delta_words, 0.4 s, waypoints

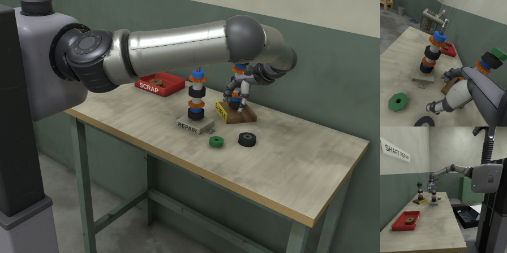R 146 494 1036, -32 94 -13, -39 0 92, 63, tips 12 1 105, 20 76 105, 5 77 105, -8 34 55. Base. Camera 1396, 2 48 87, 100 -4 0

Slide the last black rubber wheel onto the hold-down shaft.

R right 48 down 71 near 41 tipaway 0 close 1t500501500i500500500m500500500r500500500 B500500500
